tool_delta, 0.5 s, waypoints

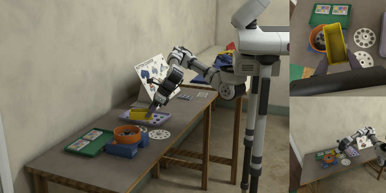R 4 617 1556, -56 83 6, 9 0 100, 49. Base. Camera 781, -1 32 95, 100 3 0

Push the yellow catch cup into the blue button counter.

R429401502482500528490 B500500500
